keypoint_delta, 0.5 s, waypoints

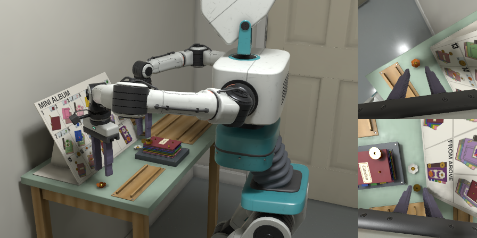R -135 698 1647, -1 100 1, -78 -1 62, 33. L -241 681 1306, 0 100 1, -71 0 71, 46. Base. Camera 728, 0 36 93, 100 0 0

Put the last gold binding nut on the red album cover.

R500500500504499498497499504 L492519489499499498500499499 B499500500
